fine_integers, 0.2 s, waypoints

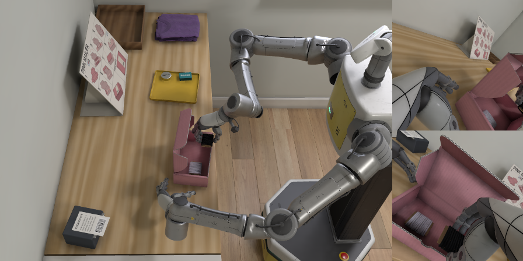R 604 -30 887, -1 0 -100, 99 -16 -1, 43, tips 14 21 134, 25 80 135, 7 80 135, -12 80 131. L 719 167 842, -50 -77 -41, -86 48 16, 103, tips 9 8 134, 25 -111 135, 6 -111 135, -12 -111 132. Base. Camera 727 1115 2292, -4 -65 -76, -100 3 3
60377,-3006,88695,-23873,-20380,169,4317,1372,2084,13376,2520,7995,13544,693,8048,13487,-1152,8025,13129,71914,16680,84192,11198,-16958,5259,10276,898,838,13354,2510,-11050,13541,605,-11066,13514,-1185,-11114,13155,0,0,0

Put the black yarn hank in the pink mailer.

63408,-2101,85695,-23676,-20614,96,2946,1176,3126,13208,2414,7500,13499,681,7773,13415,-1144,7887,13074,71898,16590,84224,11211,-16972,5242,10236,888,840,13403,2529,-11038,13515,696,-10981,13557,-1181,-11134,13151,6,8,7
